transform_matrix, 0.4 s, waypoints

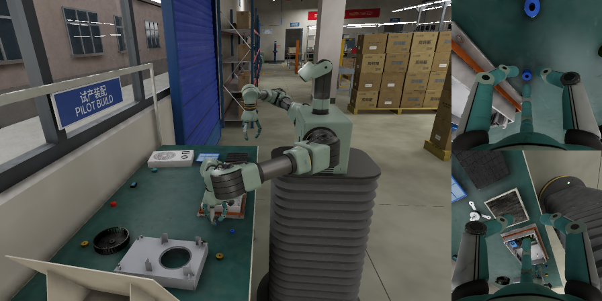R 324 -344 1047, 0 0 -100, -63 78 0, 53, tips 0 -34 147, 30 17 147, -30 17 147. L 449 160 842, 0 0 -100, 0 100 0, 33, tips 0 25 147, 21 -12 147, -21 -12 147. Base. Camera 257 1143 1545, 13 -92 -36, -99 -12 -3
right matrix: -0.781 -0.625 0.003 0.324 -0.625 0.781 -0.001 -0.344 -0.002 -0.003 -1.000 1.047; gripper: 0.053; thumb: 0.000 -0.034 0.147; index: 0.030 0.017 0.147; middle: -0.030 0.017 0.147
left matrix: -1.000 -0.002 0.000 0.449 -0.002 1.000 0.000 0.160 0.000 0.000 -1.000 0.842; gripper: 0.033; thumb: 0.000 0.025 0.147; index: 0.021 -0.012 0.147; middle: -0.021 -0.012 0.147
base: 0.000 0.000 0.000

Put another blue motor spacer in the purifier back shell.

right matrix: -0.780 -0.625 0.003 0.324 -0.625 0.780 0.000 -0.344 -0.003 -0.002 -1.000 1.047
left matrix: -1.000 -0.002 0.002 0.449 -0.002 1.000 -0.001 0.160 -0.002 -0.001 -1.000 0.835; gripper: 0.024; thumb: 0.000 0.019 0.147; index: 0.017 -0.010 0.147; middle: -0.017 -0.010 0.147
